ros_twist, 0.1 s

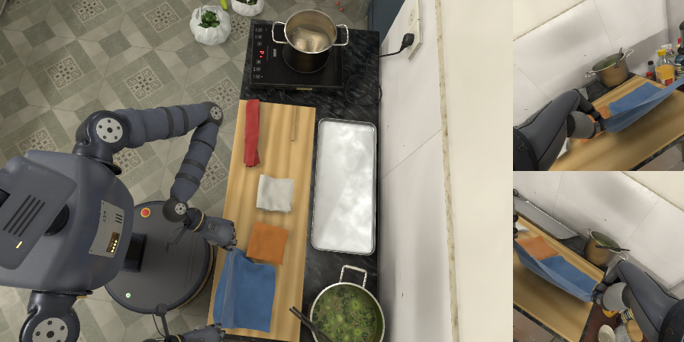R 397 -212 880, 26 20 -94, 95 11 28, 0, tips 14 39 125, 17 48 125, 7 45 62, -10 43 56, -22 42 51. L 397 14 879, 27 -24 -93, -95 11 -31, 0, tips 15 -40 125, 17 -52 126, 7 -45 63, -10 -43 56, -22 -42 51. Base. Camera 484 -89 2007, -2 31 -95, 99 11 1

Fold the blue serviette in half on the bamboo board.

right_twist: {linear: {x: 0.052, y: 0.000, z: 0.099}, angular: {x: -0.01, y: 0.47, z: -0.06}}
right_gripper: {position: 0.000}
right_thumb: {thumb_x: 0.000, thumb_y: 0.000, thumb_z: 0.000}
right_index: {index_x: 0.000, index_y: 0.000, index_z: 0.000}
right_middle: {middle_x: 0.000, middle_y: 0.000, middle_z: 0.000}
right_ring: {ring_x: 0.000, ring_y: 0.000, ring_z: 0.000}
right_little: {little_x: 0.000, little_y: 0.000, little_z: 0.000}
left_twist: {linear: {x: 0.052, y: 0.003, z: 0.096}, angular: {x: 0.04, y: 0.46, z: 0.04}}
left_gripper: {position: 0.000}
left_thumb: {thumb_x: 0.000, thumb_y: 0.000, thumb_z: 0.000}
left_index: {index_x: 0.000, index_y: 0.000, index_z: 0.000}
left_middle: {middle_x: 0.000, middle_y: 0.000, middle_z: 0.000}
left_ring: {ring_x: 0.000, ring_y: 0.000, ring_z: 0.000}
left_little: {little_x: 0.000, little_y: 0.000, little_z: 0.000}
cmd_vel: {linear: {x: 0.000, y: 0.000}, angular: {z: 0.00}}
